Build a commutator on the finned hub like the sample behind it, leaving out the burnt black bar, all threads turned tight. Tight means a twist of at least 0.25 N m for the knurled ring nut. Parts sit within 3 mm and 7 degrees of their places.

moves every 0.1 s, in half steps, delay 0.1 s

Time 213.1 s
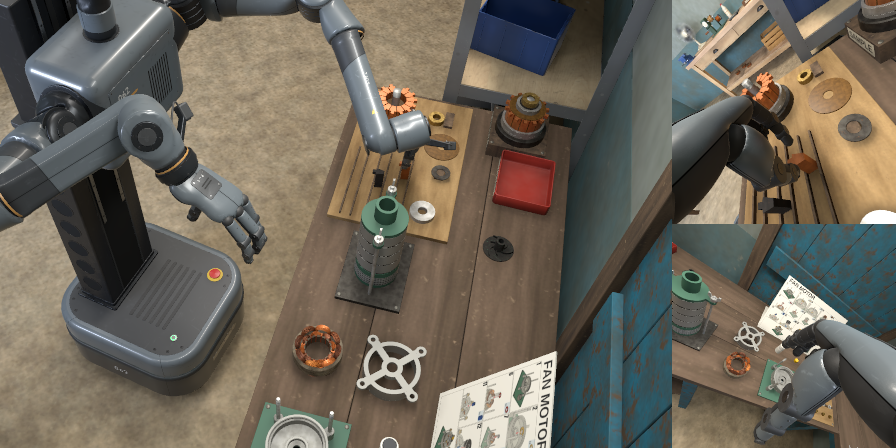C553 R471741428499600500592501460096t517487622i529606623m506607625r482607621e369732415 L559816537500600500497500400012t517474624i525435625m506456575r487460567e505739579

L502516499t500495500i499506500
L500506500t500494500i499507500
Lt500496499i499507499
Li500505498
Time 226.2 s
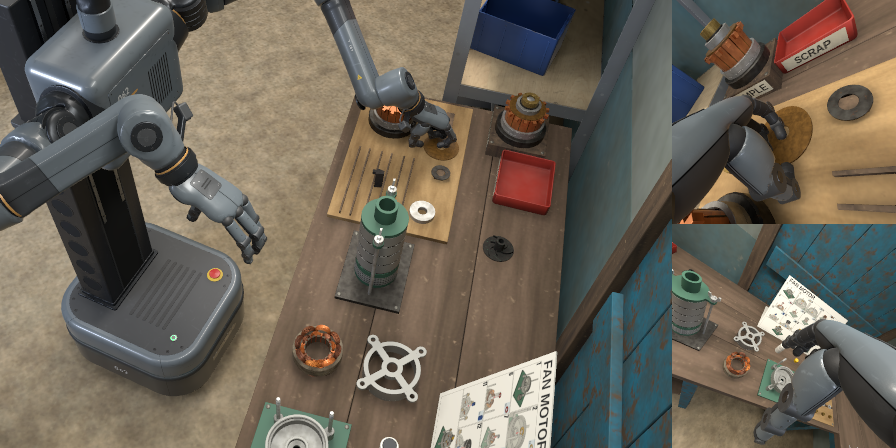C553 R471741428499600500592501460096t517487622i529606623m506607625r482607621e369731415 L578833564500600500402500482018t517478608i526430609m506456575r487460567e496741617

Lt500501500i500500501
Lt500500499i500502499m500500499r500500499
L498502501t500498499i500503499m500500497r500500497
hold
Lt501497500i500504499m500500497r500500497
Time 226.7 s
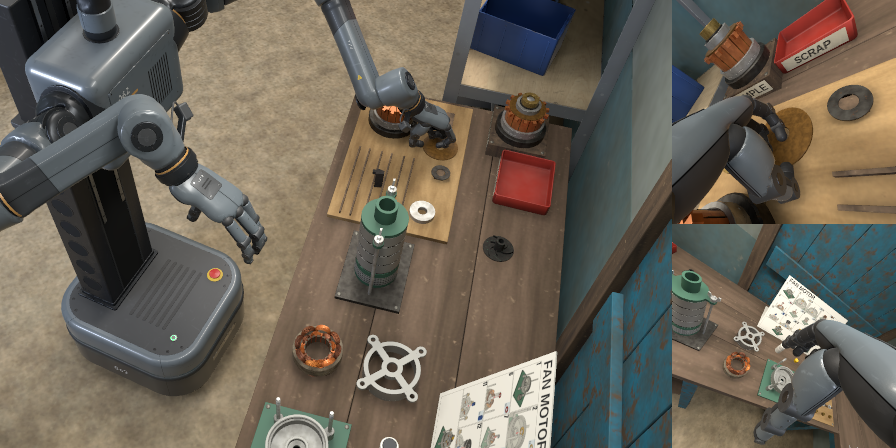C553 R471741428499600500592501460096t517487622i529606623m506607625r482607621e369731415 L578833564500600500402500482016t517477607i526433609m506456574r487460566e496741617

L500504500t500497499m500500497r500500497
L500504500m500500497r500500497
Lm500500497r500500497
hold
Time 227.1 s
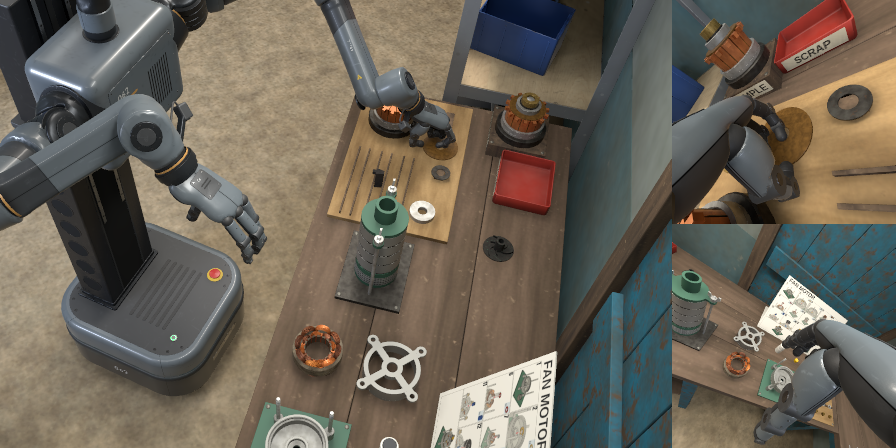C553 R471741428499600500592500460096t517487622i529606623m506607625r482607621e369731415 L578833564500600500402500483015t517476608i526433609m506456570r487460562e496741617

Lm500500497r500499498
hold
hold
L496488498m500500498r500499498
L489476496500504500500
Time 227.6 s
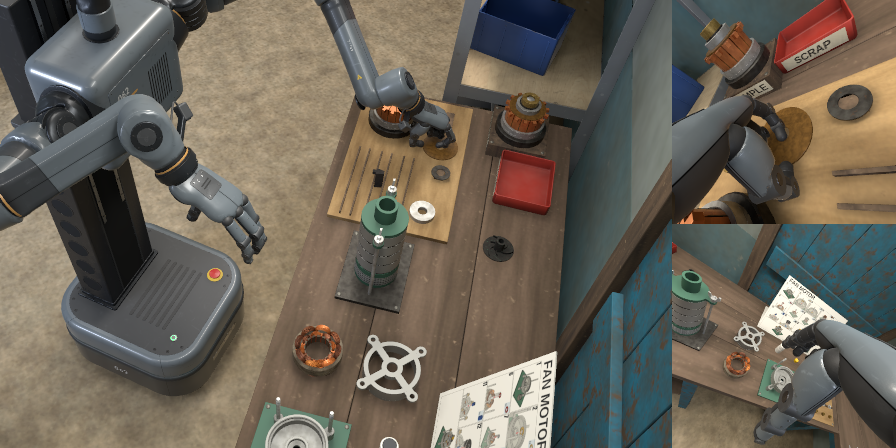C553 R471741428499600500592500460096t517487622i529606623m506607625r482607621e369731415 L578833564500600500402500482015t517476608i526433609m506456567r487459559e496741617

L476472489500522500500
L458476483500542500500
L444486475500558500500
L437494473500566500500
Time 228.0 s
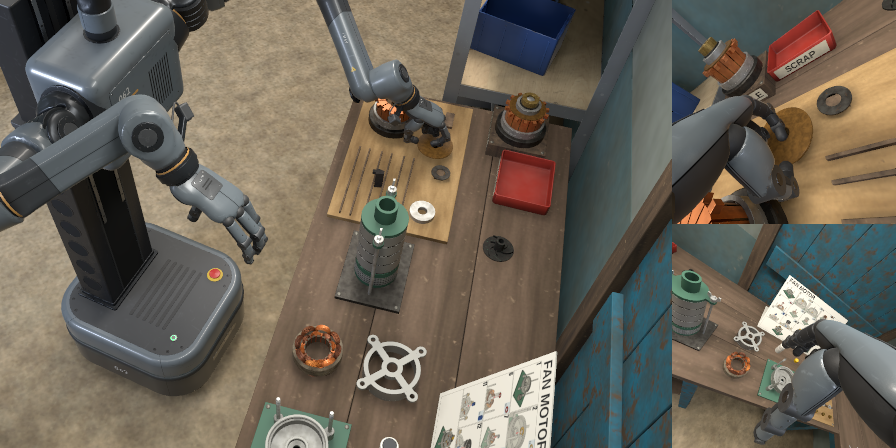C553 R471741428499600500592501460096t517487622i529606623m506607625r482607621e369731415 L572829561500600500400500499015t517476608i526433609m506456565r487458558e493738622

L439504475500566500500e474486528
L446510477498560501500e483484517
L463514483498538501500e492496509
L481516492
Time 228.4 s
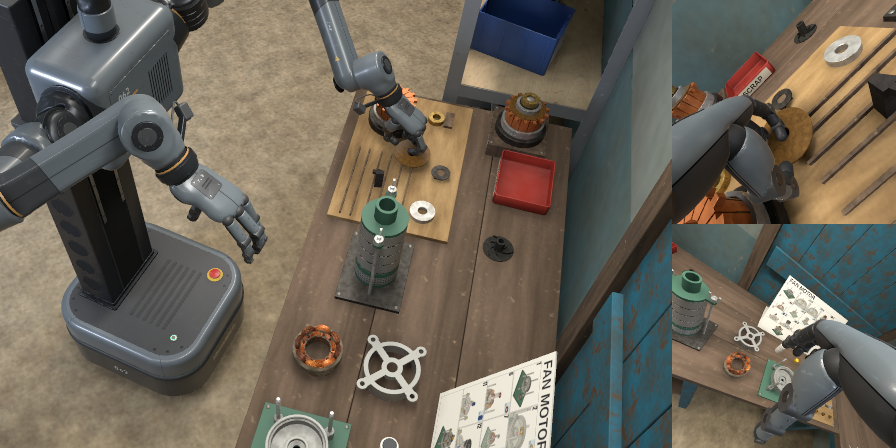C553 R471741428499600500592501460096t517487622i529606623m506607625r482607621e369732415 L559829556501600500411500545015t517476608i526433609m506456565r487458558e488735628

L490512498
hold
hold
Lt501498499i500504498
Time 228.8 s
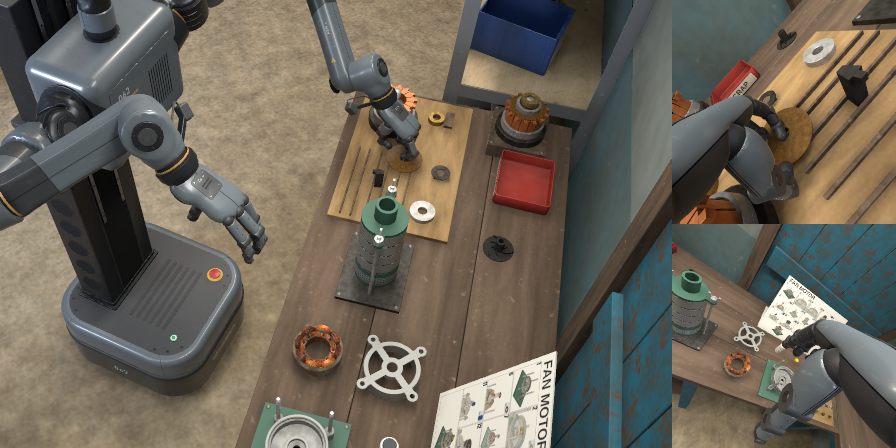C553 R471741428499600500592501460096t517487622i529606623m506607625r482607621e369731415 L557831555500600500413500550015t517476608i526433609m506456565r487458558e487736629

Lt500499500i500501500
Lt500501500i500499500
Lt500502500i500498500
Lt500503500i500497500
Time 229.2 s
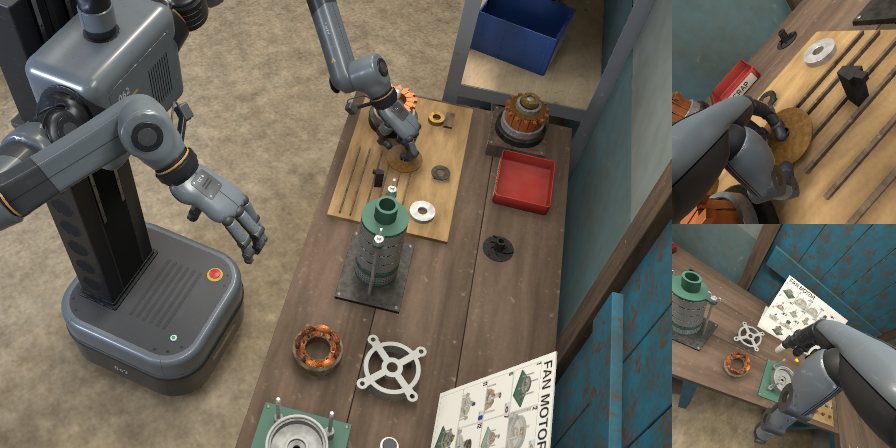C553 R471741428499600500592501460096t517487622i529606623m506607625r482607621e369731415 L557831555500600500413500550016t517476608i526432609m506456565r487458558e487736629

Lt500505500i501495500m500500502r500501502
Lt500503500m500500506r500501505
Lr500502506
Lm500500506r500501506
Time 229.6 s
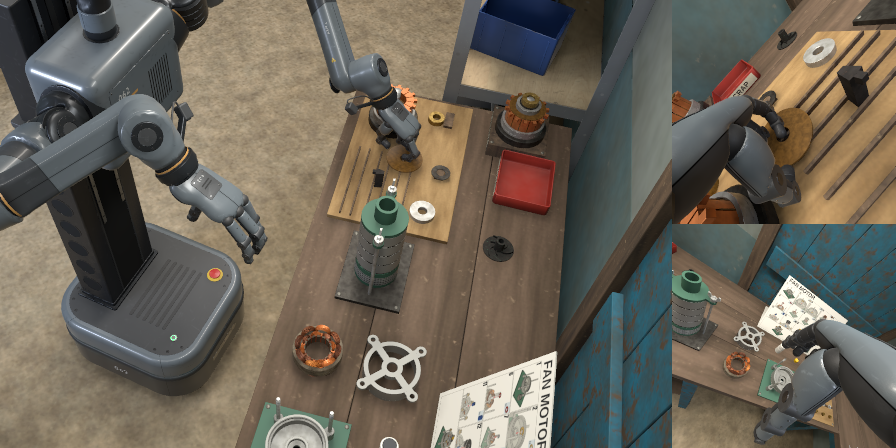C553 R471741428499600500592501460096t517487622i529606623m506607625r482607621e369731415 L557831555500600500413500550022t517481608i526427609m506456569r487459561e487736629

L500498500m500500504r500501504
L500492500m500500504r500500503
L500484500
L500476500
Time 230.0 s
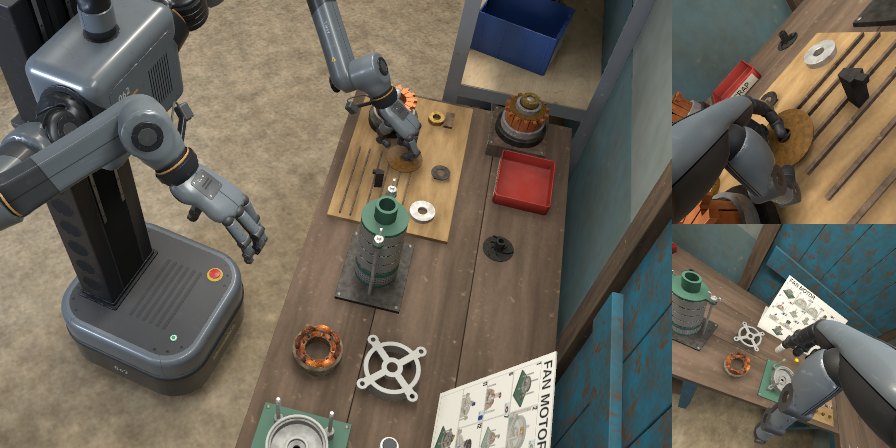C553 R471741428499600500592501460096t517487622i529606623m506607625r482607621e369731415 L557830555500600500413500550023t517481608i526427609m506456574r487460566e487736629

L500470500
L500468500
L499478498
hold
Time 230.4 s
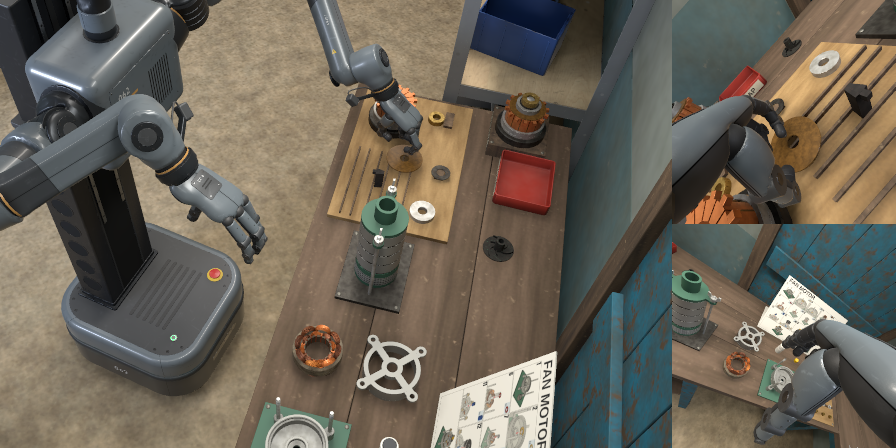C553 R471741428499600500592501460096t517487622i529606623m506607625r482607621e369731415 L557824555500600500413500550023t517481608i526427609m506456575r487460566e486733630

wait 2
Lt500501501i500499502
Lt500505507i500492509
Lt500516514i502480515
Lt500527513i502474512
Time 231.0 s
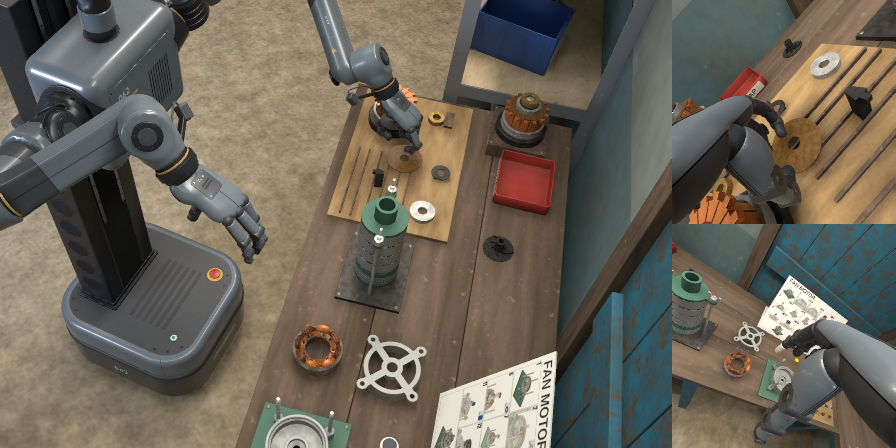C553 R471741428499600500592501460096t517487622i529606623m506607625r482607621e369731415 L557823555500600500413500550025t517482609i526425613m506456575r487460566e485733630

Lt500526508i502480506
hold
Li500495499
Lt500503499
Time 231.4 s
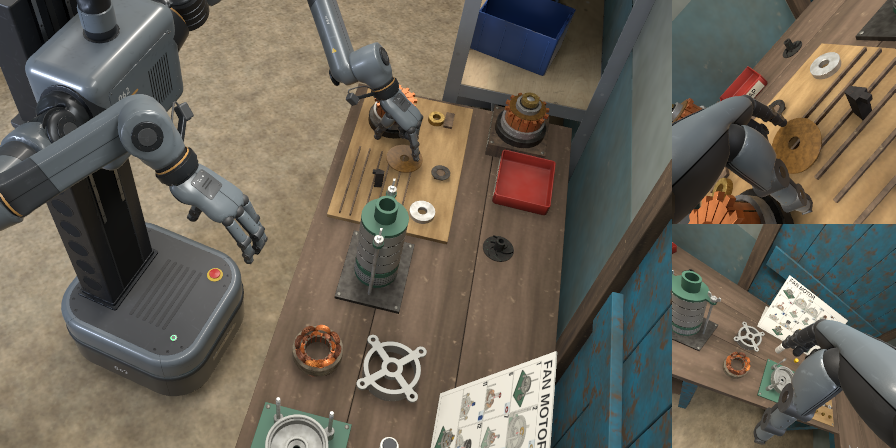C553 R471741428499600500592501460096t517487622i529606623m506607625r482607621e369731415 L557823555500600500413500550065t517508623i529398625m506456575r487460566e485733630

hold
hold
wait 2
L506486495t500499501i500499500
L514476489500502500500
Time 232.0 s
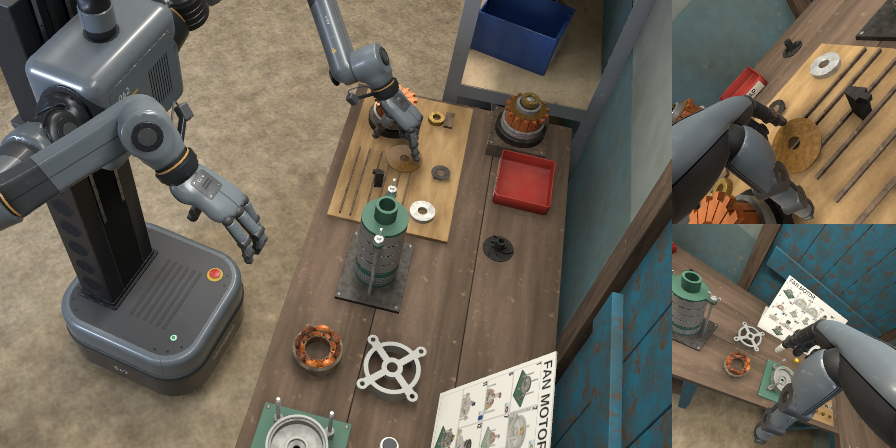C553 R471741428499600500592501460096t517487622i529606623m506607625r482607621e369731415 L557823555500600500413500550070t517513622i529397625m506456575r487460566e485733630

L520482484500512500500
L520496484500522500500
L517512486500524500500
L512524490500520500500
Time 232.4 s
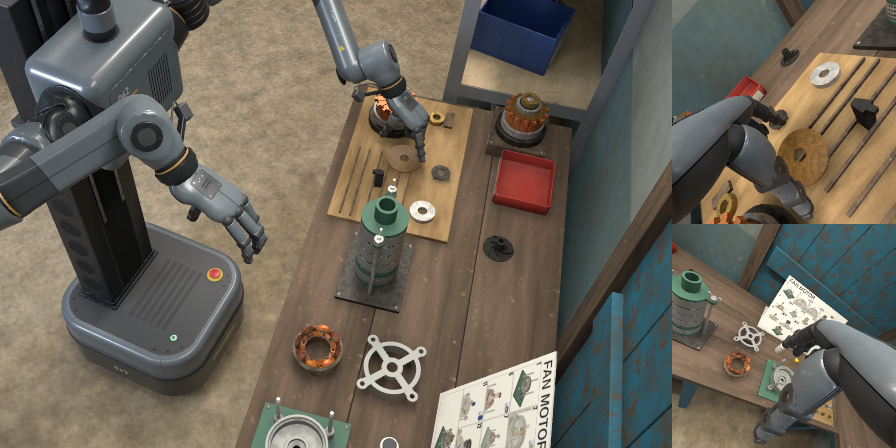C553 R471741428499600500592500460096t517487622i529606623m506607625r482607621e369731415 L560820552500600500418500557070t517512622i529396624m506456575r487460566e487731627

L506518495
L502506499
hold
hold
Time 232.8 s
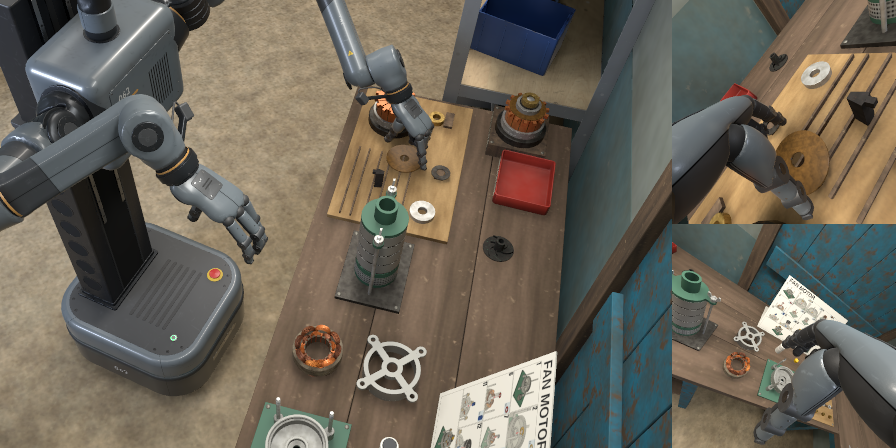C553 R471741428499600500592501460096t517487622i529606623m506607625r482607621e369731415 L562824550500600500423500564069t517512622i529396624m506456575r487460566e490732624

L500516503
L501530504
L501530504
L501520502
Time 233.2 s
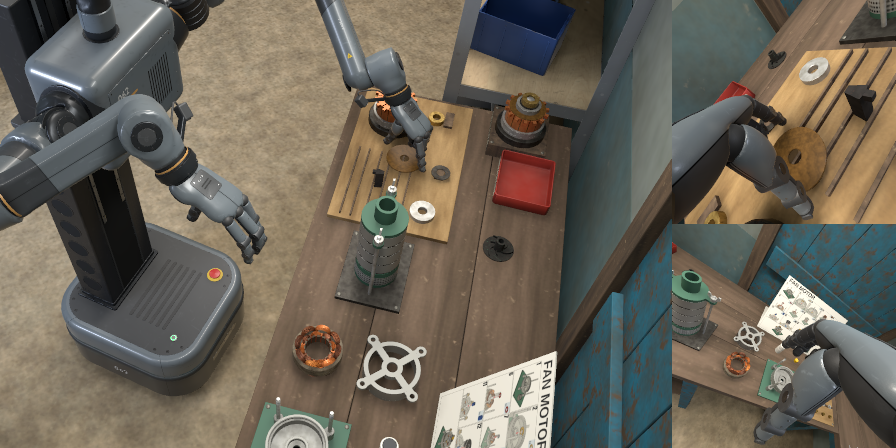C553 R471741428499600500592501460096t517487622i529606623m506607625r482607621e369731415 L562827551500600500423500564069t517512622i529396624m506456575r487460566e490733624

L499510498
hold
hold
hold
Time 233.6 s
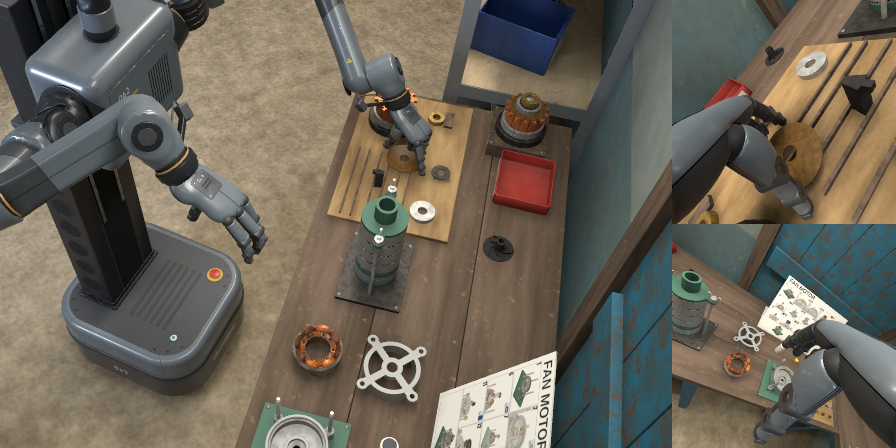C553 R471741428499600500592501460096t517487622i529606623m506607625r482607621e369731415 L562830551500600500423500564069t517512622i529396624m506456575r487460566e491735624

Lt500495502i499505501
Lt500489502i499511501
Lt500491502i499509501
Lt500495501i500504501m500500499r500500499
Lt501493502i500506502m500500497r500500497
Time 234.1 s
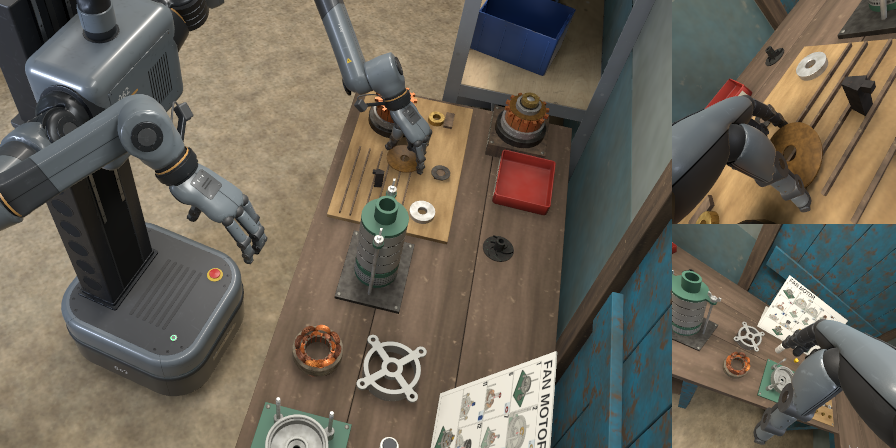C553 R471741428499600500592501460096t517487622i529606623m506607625r482607621e369731415 L562829551500600500423500564059t516505623i528403625m506456575r487460566e491735624

Lt500491502i499509502
Lt500492502m500500497r500500497
Lm500500497r500500497
Lm500500497
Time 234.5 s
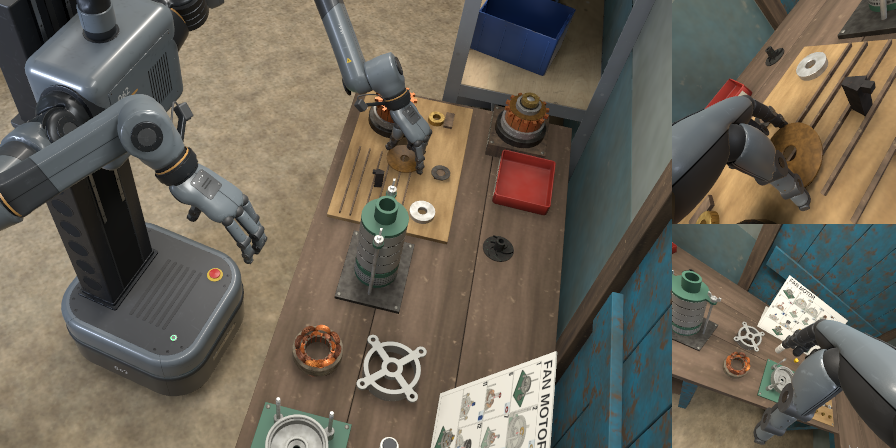C553 R471741428499600500592501460096t517487622i529606623m506607625r482607621e369731415 L562829551500600500423500564058t516504624i528404626m506456572r487460563e491735624

Lm500500497r500500497
Lt501492501i499509501m500500497r500500497
L500498503e500494497
L500484503m500500497r500499498e497482497
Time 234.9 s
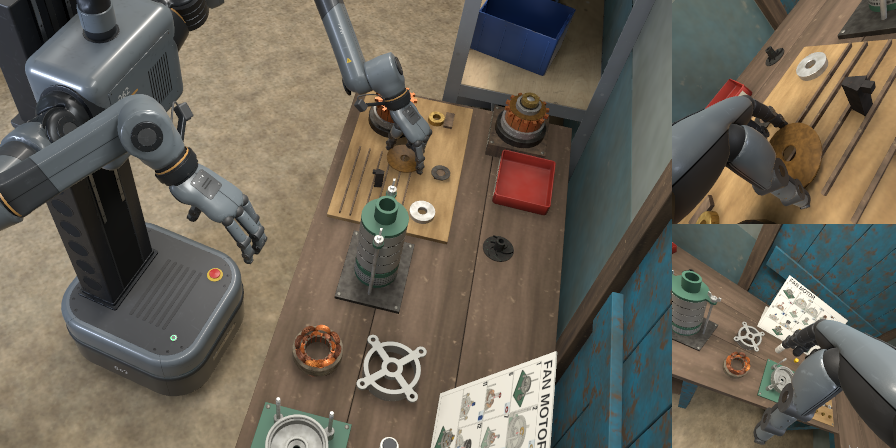C553 R471741428499600500592501460096t517487622i529606623m506607625r482607621e369731415 L562829551500600500423500564057t516503624i528404626m506456568r487460559e491735624

L500464500
L501436502t502491502m500500497r500499498
L499416508500496500500
L493406523500492500500
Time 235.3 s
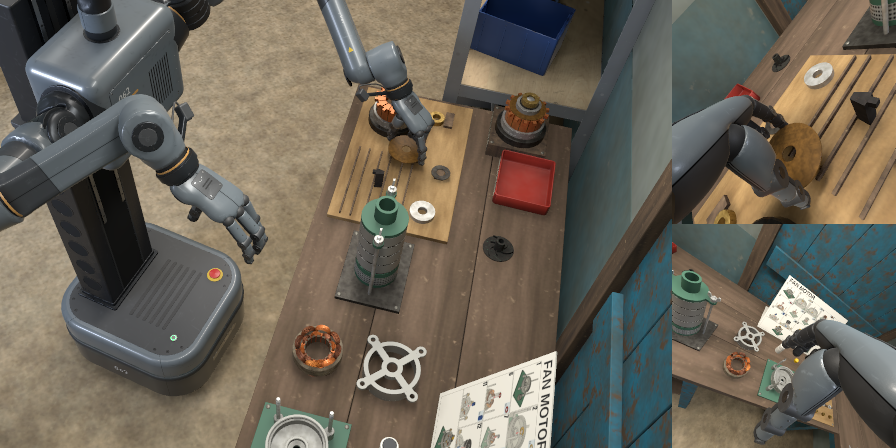C553 R471741428499600500592501460096t517487622i529606623m506607625r482607621e369731415 L562819552500600500423500564057t516504624i528405626m506456565r487459557e489730625

L490410542500490500500i499509501m500499499r500498499
L489432557500492500500
L490458564501492502500
L491480553501494502500
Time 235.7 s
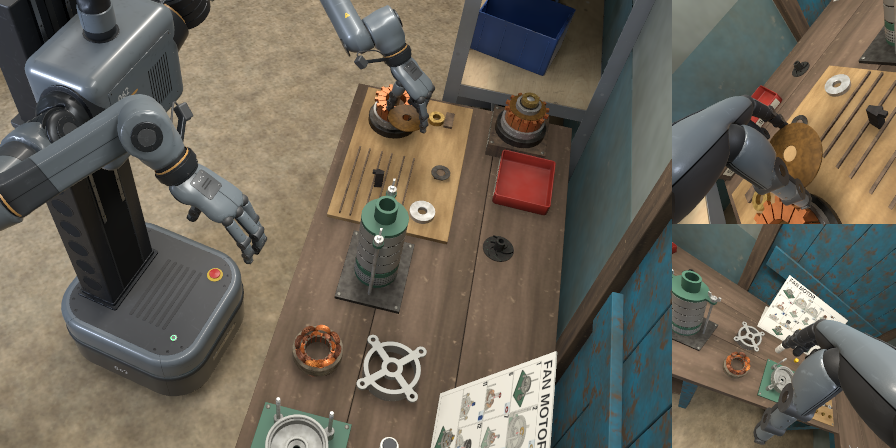C553 R471741428499600500592501460096t517487622i529606623m506607625r482607621e369731415 L560803562501600500419501558058t517504624i528405626m506455563r486457556e479725633

L494492538500496500500
L495500535
L492502545501498502500
L489502560501496502500
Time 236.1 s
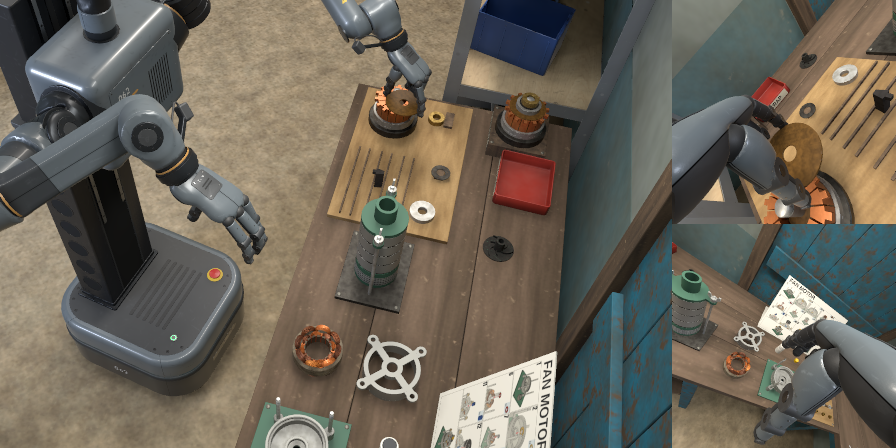C553 R471741428499600500592501460096t517487622i529606623m506607625r482607621e369731415 L559801571501600500417501556058t517504624i528405626m506455563r486457556e472726639

L488504568500496500500
L489510557
L493514539
L497510518
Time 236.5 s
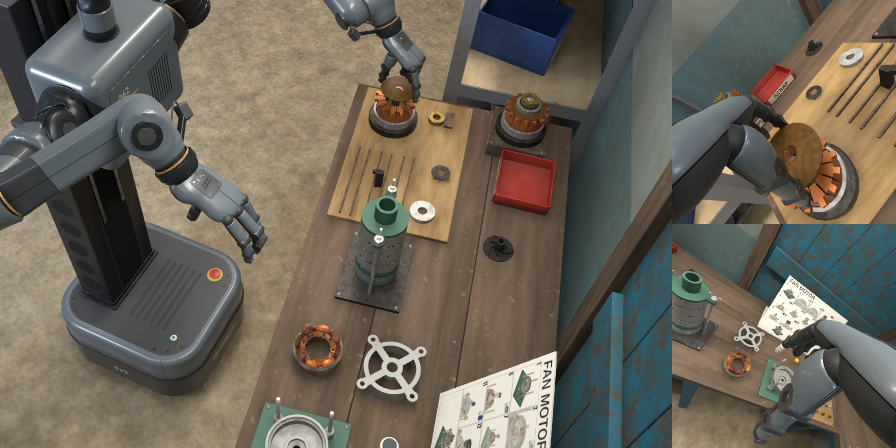C553 R471741428499600500592501460096t517487622i529606623m506607625r482607621e369731415 L557802583501600500416501554058t517504624i528405626m506455563r486457556e465728644

L501504504
hold
hold
L497500500
L497502500
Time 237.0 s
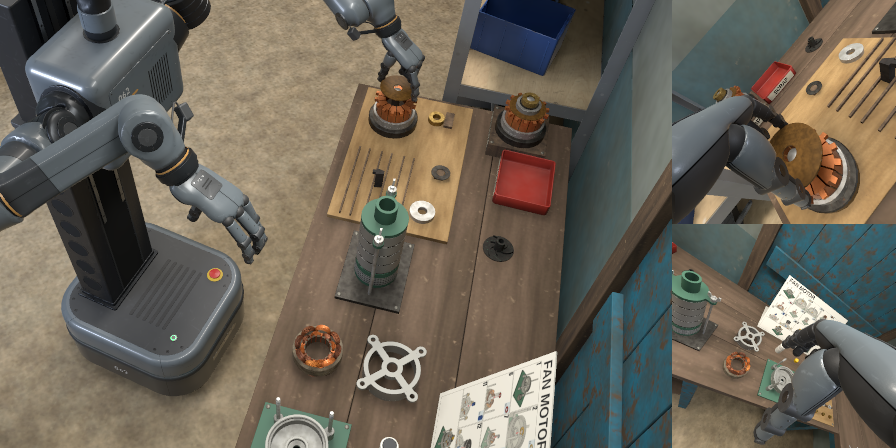C553 R471741428499600500592501460096t517487622i529606623m506607625r482607621e369731415 L557804585500600500416500554058t517504624i528405626m506455563r486457556e464729645

L499508498
L500514500
L500518500
L500518500
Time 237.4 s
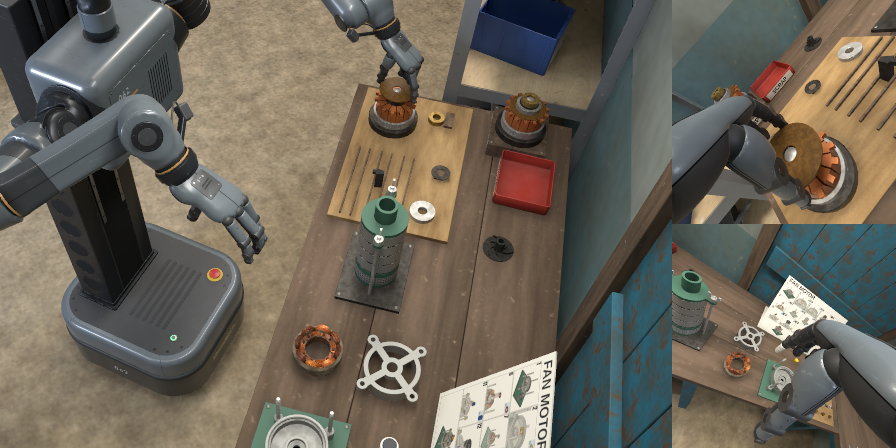C553 R471741428499600500592501460096t517487622i529606623m506607625r482607621e369731415 L556805585500600500416500554058t517504624i528405626m506455563r486457556e464729645

L500518500t500491501
L500518500
L498514501
L498510501
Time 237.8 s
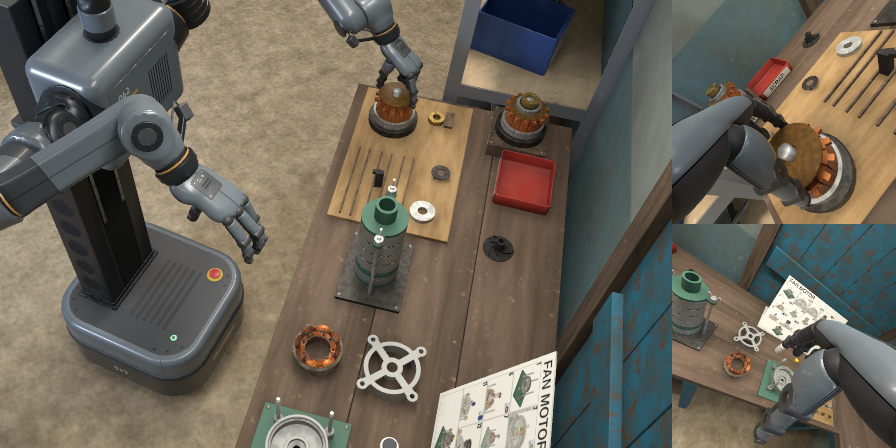C553 R471741428499600500592501460096t517487622i529606623m506607625r482607621e369731415 L557809585500600500416500554058t516504624i528405626m506455563r486457556e465729644

hold
hold
hold
Lt501496501i500504501
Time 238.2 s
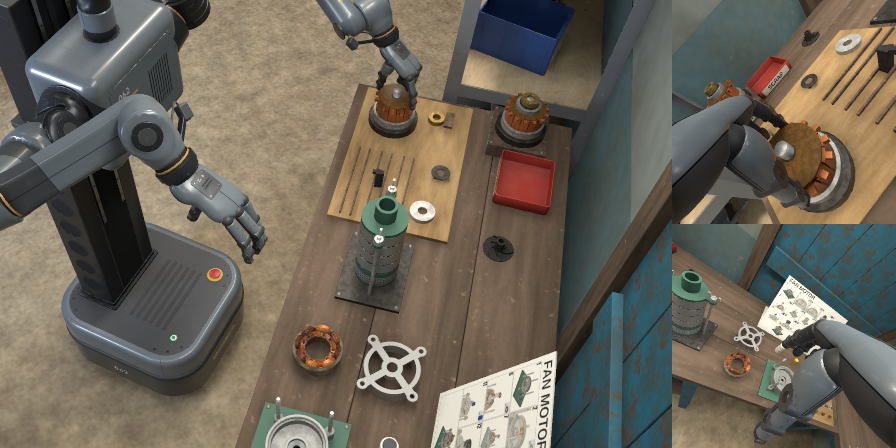C553 R471741428499600500592501460096t517487622i529606623m506607625r482607621e369731415 L556811585500600500416500554058t516504624i528405626m506455563r486457556e466729644

L500498500t500501500i500501500
Li500499500
Lt500501500i500499500
Lt500501500i500498500
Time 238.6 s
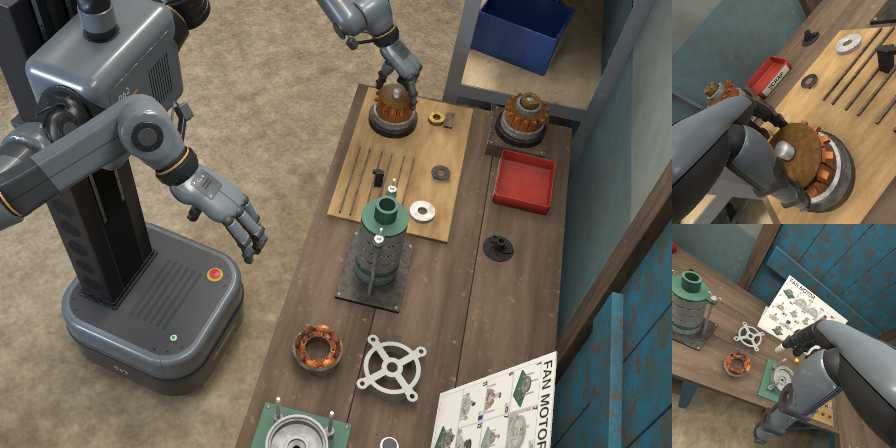C553 R471741428499600500592501460096t517487622i529606623m506607625r482607621e369731415 L556811585500600500416500554060t516506624i528403625m506455563r486457556e466729644

Lt500502500i500498500
Lm500500501r500501501
Lt501502500i500498500m500501505r500501505
Li500498500m500500506
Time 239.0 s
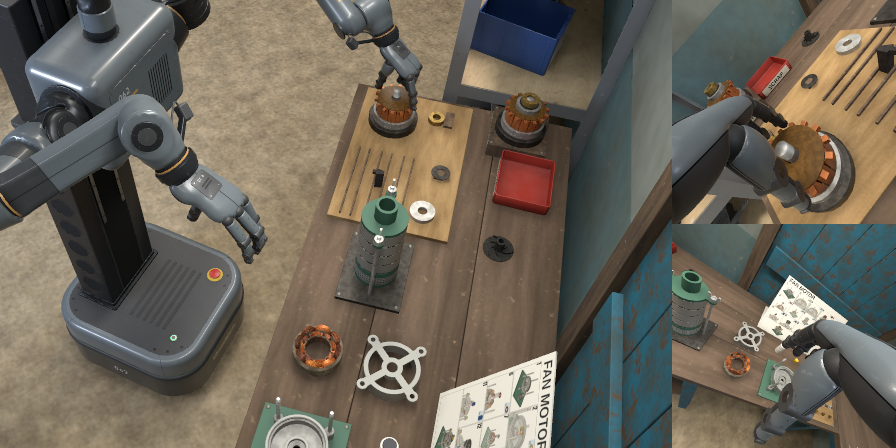C553 R471741428499600500592501460096t517487622i529606623m506607625r482607621e369731415 L556811585500600500416500554063t516507623i528401625m506455564r486457557e466729644

L500498500t501501500m500500506r500501505
L501492492t501501500i500499500m500500506r500501505
L504480476m500501505r500501505
L510476451500502500500m500501504r500501504
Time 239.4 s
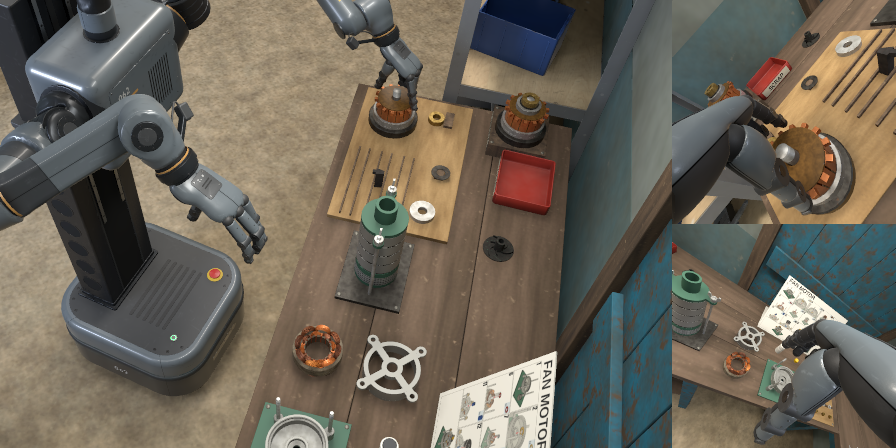C553 R471741428499600500592501460096t517487622i529606623m506607625r482607621e369731415 L557809584500600500416500554065t517509623i529399625m506456572r487459563e466729644

L517482422500506500500
L521488401500510500500
L522492390500512500500
L520496397500512500500e560488444
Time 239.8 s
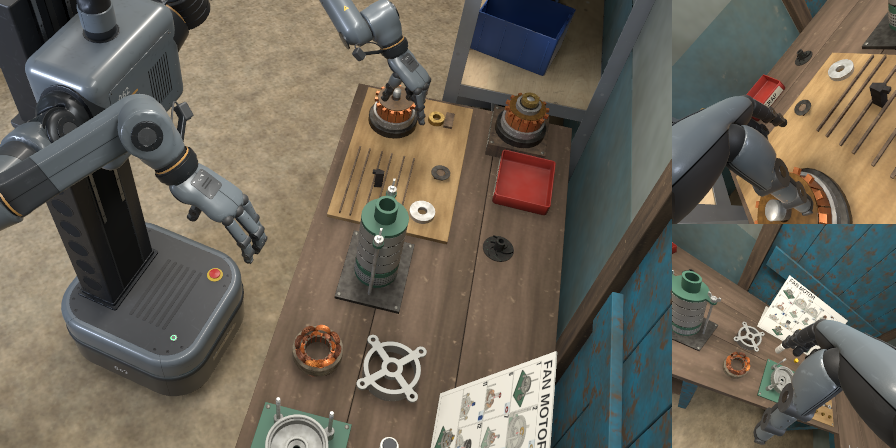C553 R471741428499600500592500460096t517487622i529606623m506607625r482607621e369731415 L560806566500600500419500559065t517509623i529398625m506456575r487459566e474727638

L515498413500510500500e551490446
L513496436499508498500e536492458
L509498457
L508500463500504500500
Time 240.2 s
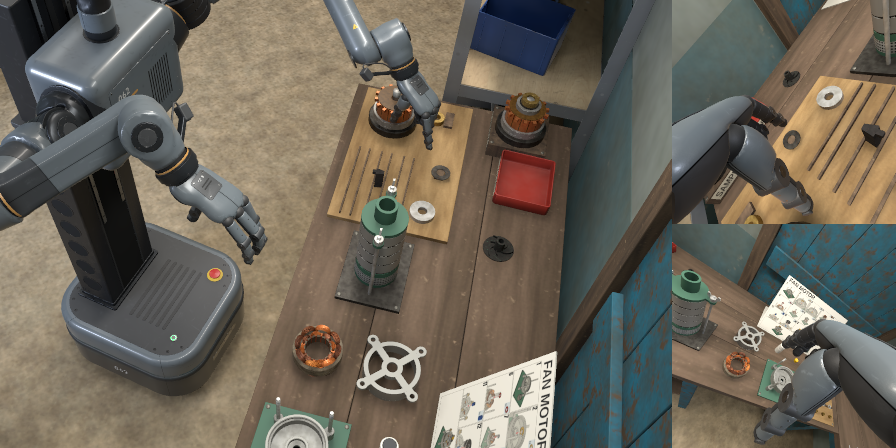C553 R471741428499600500592501460096t517487622i529606623m506607625r482607621e369731415 L563805548500600500423500564065t517509623i529398625m506456575r487459566e485725627

L510502451500506500500
L513504430500510500500
L519508408500514500500
L521518396499516498500
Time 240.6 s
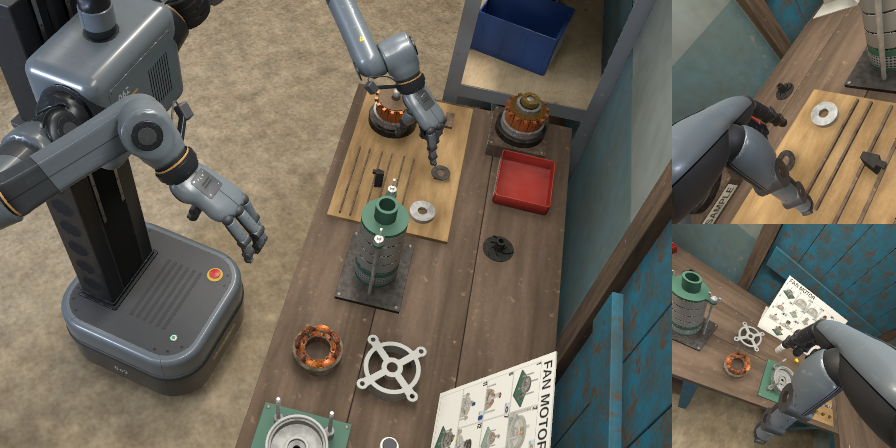C553 R471741428499600500592500460096t517487622i529606623m506607625r482607621e369731415 L565806538500600500426500568065t517509623i529398625m506456575r487459566e491725619

L522528393500520497500e544520411
L519544408502522499500e538530413
L515562429500520500500e531546429
L509566457499514498500e521546452
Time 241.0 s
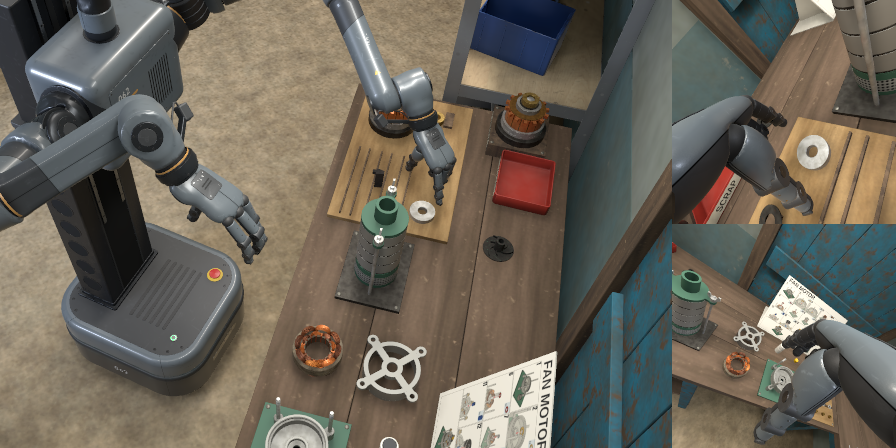C553 R471741428499600500592501460096t517487622i529606623m506607625r482607621e369731415 L569814514500600501438499579065t517509623i529398625m506456575r487459566e501730600

L505556483499508498500e512532473
L502536499
hold
hold
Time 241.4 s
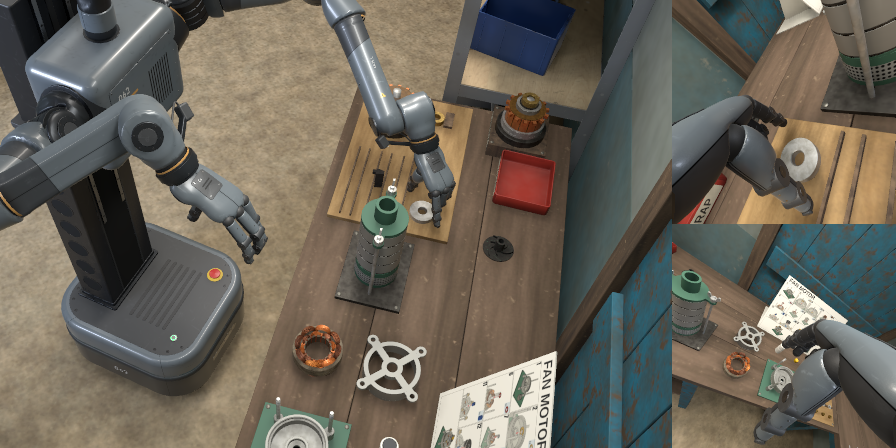C553 R471741428499600500592501460096t517487622i529606623m506607625r482607621e369731415 L570824510500600500443500582065t517509623i529398625m506456575r487459566e504738593

L501498502
hold
hold
L500506500t500493500i500506500
L500514500t500488500i499511500
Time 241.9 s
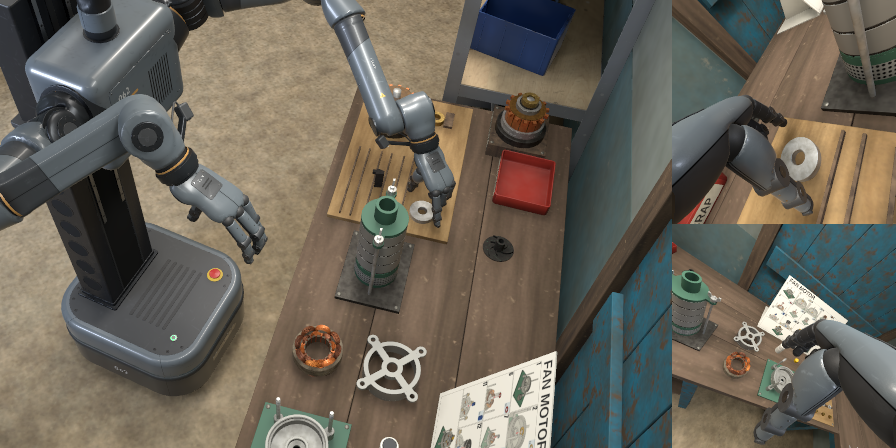C553 R471741428499600500592501460096t517487622i529606623m506607625r482607621e369731415 L570824510500600500443500582065t517509623i529399625m506456575r487459566e504738593

L500518500t500496501i500503501
L500518500t500492501i500506501m500500498r500500498
L500518500t500497500i500502499m500500501r500500501
L500516500t500498499m500500501
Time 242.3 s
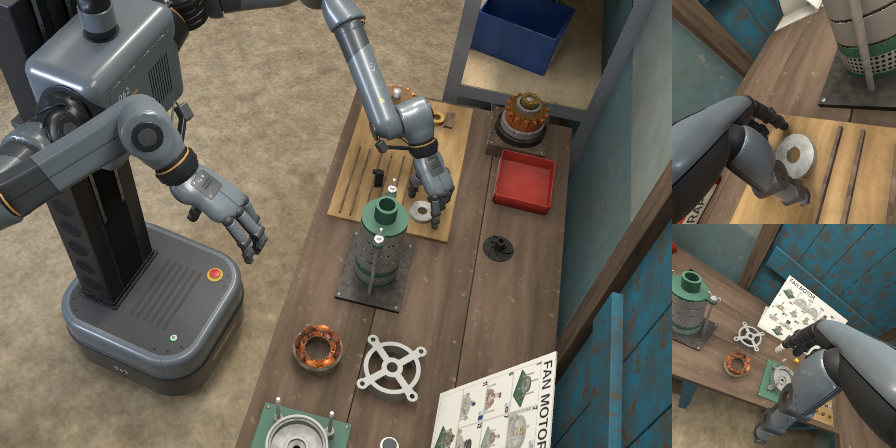C553 R471741428499600500592501460096t517487622i529606623m506607625r482607621e369731415 L570827510500600500443500582055t517501624i528405626m506456574r487459566e504740592

L500510500t499500499i500498499
Li500499500
Lt500499500i500501500
hold
Lt500497500
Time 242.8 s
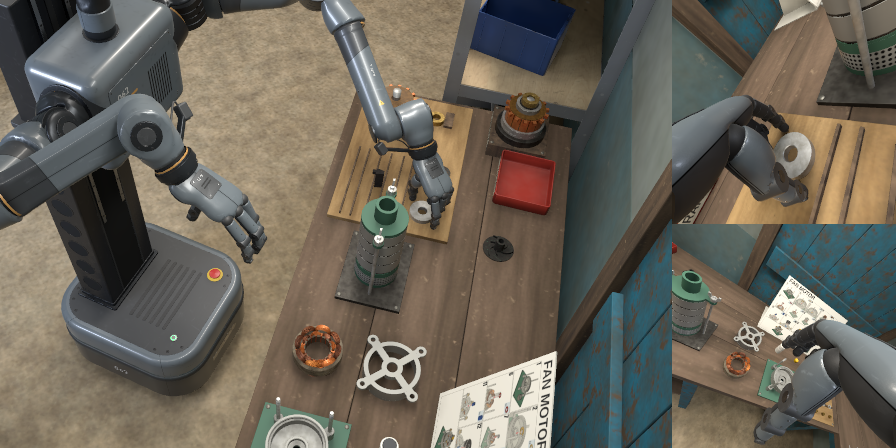C553 R471741428499600500592500460096t517487622i529606623m506607625r482607621e369731415 L570829510500600500442501582049t516498624i528409625m506456575r487459567e505741592

Lt500492500i499507500
Lt500488500i499512500
Lt500488500i499512500
Lt501500500i500501500
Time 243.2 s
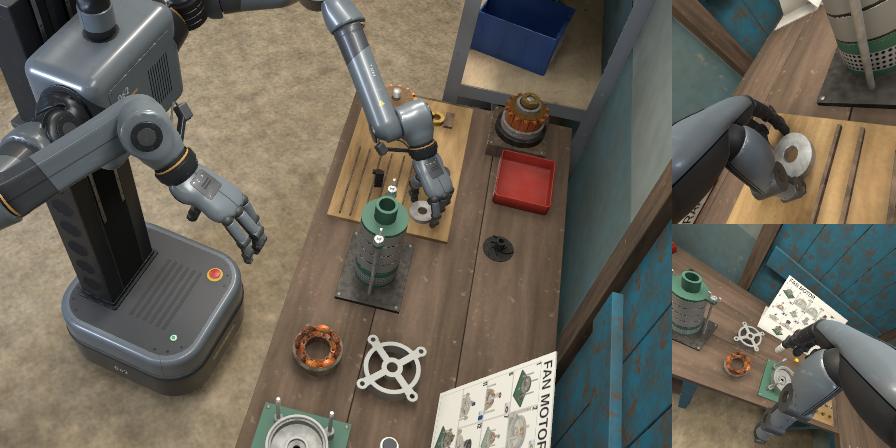C553 R471741428499600500592500460096t517487622i529606623m506607625r482607621e369731415 L570829510500600500442501582039t516491624i527416625m506456575r487459567e505741592

Lt501497500i500503500m500500499r500500499
Lt501492500i499509500m500500497r500500497
Lt500487499i499512499
Lm500500497r500500497
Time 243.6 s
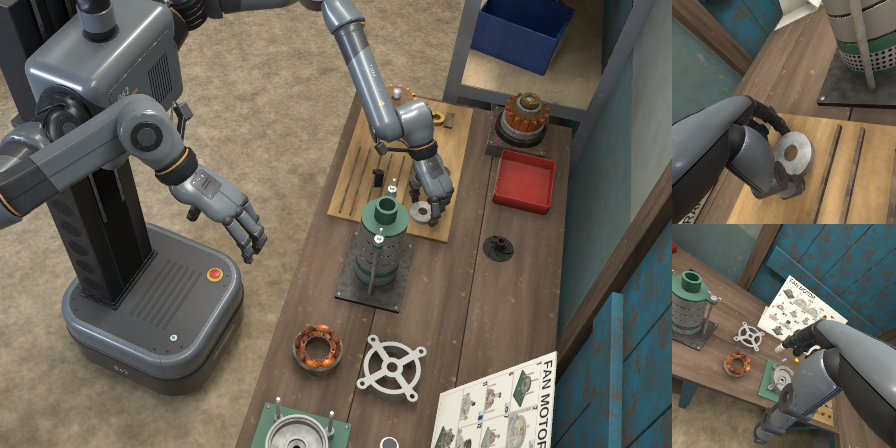C553 R471741428499600500592500460096t517487622i529606623m506607625r482607621e369731415 L570829510500600500443501582035t517489624i527418625m506456573r487459565e505741592

Lt501485498i499515498m500500497r500500497
Lm500500497r500500497
Lm500500497r500500497
Lm500500497r500500497
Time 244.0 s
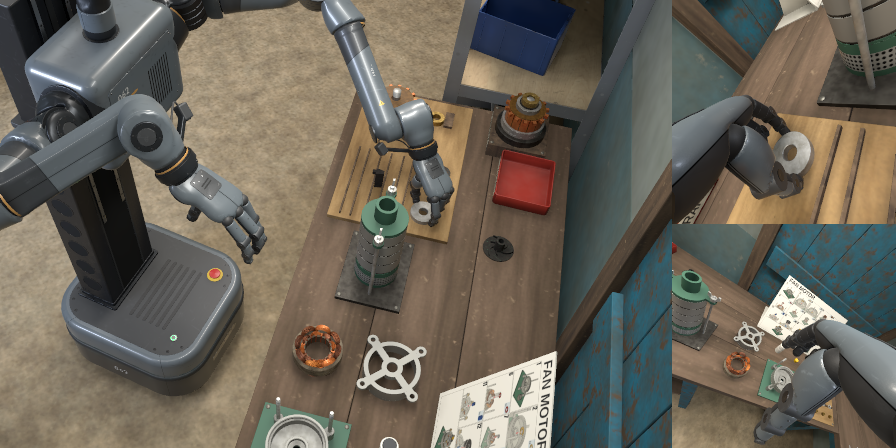C553 R471741428499600500592501460096t517487622i529606623m506607625r482607621e369731415 L571829510500600499442501582033t516487623i527418625m506456570r487459562e505741592

L500502503
L500488503i499515498m500500497r500499497
L500466503
L498432507t503486499i499516498m500500497r500499498
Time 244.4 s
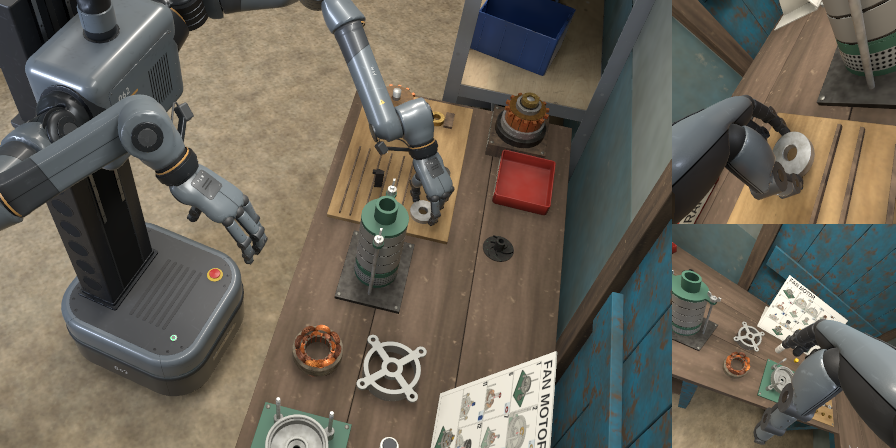C553 R471741428499600500592501460096t517487622i529606623m506607625r482607621e369731415 L570828510500600500443500582033t516487623i527418625m506456567r487459558e504741592

L494408515e485452533
L490404539m500499498r500499499e479448548
L488412561e472454564
L484430582
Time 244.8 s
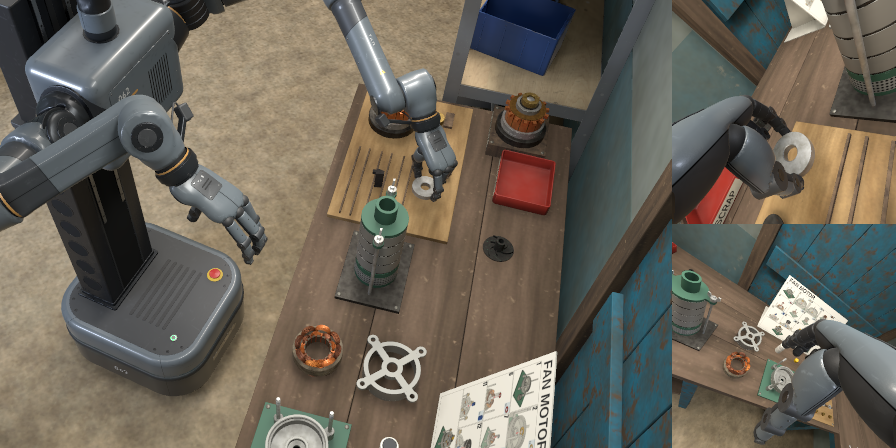C553 R471741428499600500592501460096t517487622i529606623m506607625r482607621e369731415 L570812514501600500443500582034t516488624i527419625m506456564r487458557e502732599

L480448596
L479468602
L481480597
L484490579
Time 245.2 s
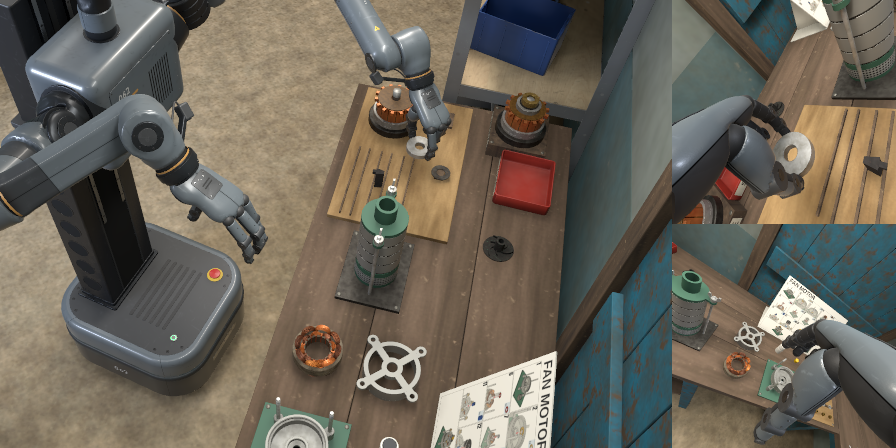C553 R471741428499600500592501460096t517487622i529606623m506607625r482607621e369731415 L566800537501600500442501582034t516488624i527419625m506455564r486457557e493726617

L488496558
L491498543
L492498537
L487498551
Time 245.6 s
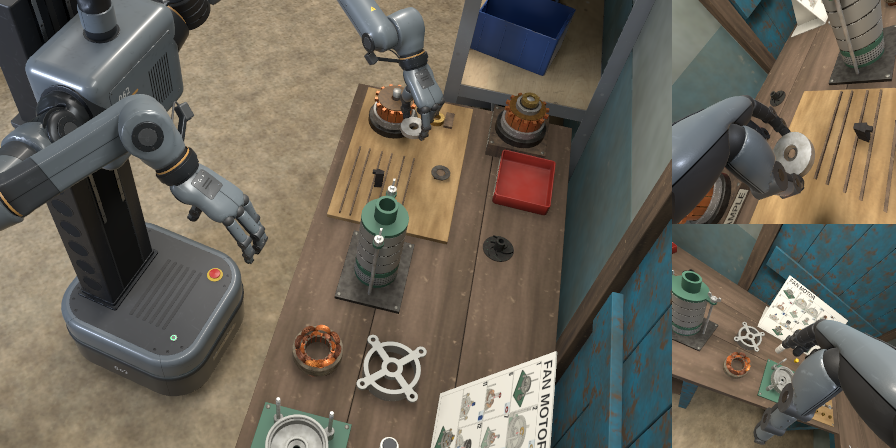C553 R471741428499600500592501460096t517487622i529606623m506607625r482607621e369731415 L564799548501600500443500582034t516488624i527419625m506455564r486457557e486727627

L484500572
L481500592
L480500603
L479502602
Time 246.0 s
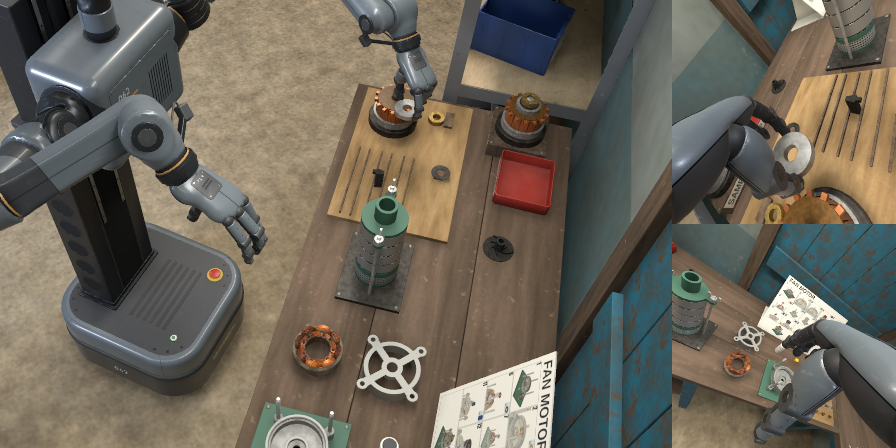C553 R471741428499600500592501460096t517487622i529606623m506607625r482607621e369731415 L560799566501600500443500582034t516488624i527419625m506455564r486457557e478727635

L481506592
L487508567
L493510542
L497506518
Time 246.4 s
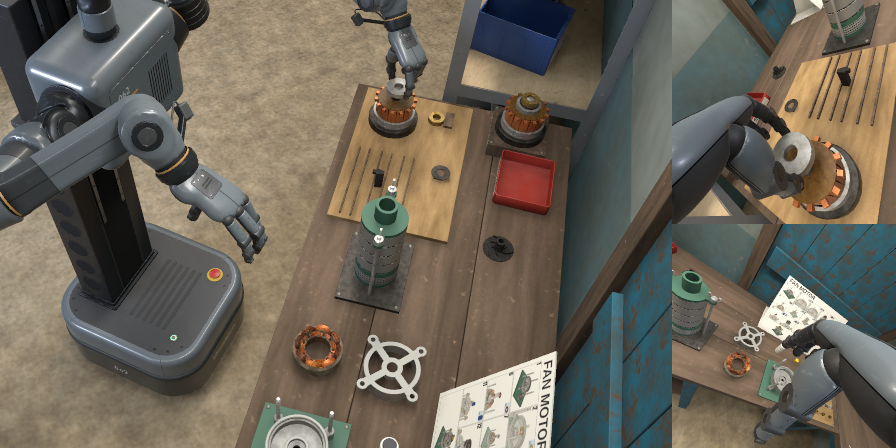C553 R471741428499600500592501460096t517487622i529606623m506607625r482607621e369731415 L557801583501600500443500582034t516488624i527419625m506455564r486457557e468728643

hold
hold
hold
hold
hold
